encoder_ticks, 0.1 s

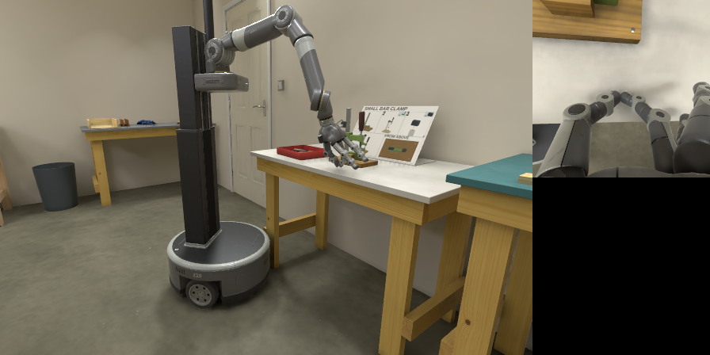R joints 15 71 -14 86 65 36 -52, 664 -194 795, 31 20 -93, 71 -70 8, 0, tips 0 -12 176, 30 118 162, 0 7 178, -30 118 163. Torso joints 909. Base. Camera 646 -1454 1043, -23 94 -25, 97 23 -1
2221,2851,1888,3026,2786,2460,1458,0,0,-12,176,30,118,162,0,7,178,-30,118,163,909,0,0,2048

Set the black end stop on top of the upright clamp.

2221,2851,1888,3027,2786,2460,1458,0,0,-10,175,30,111,167,0,2,176,-30,111,168,909,0,0,2048
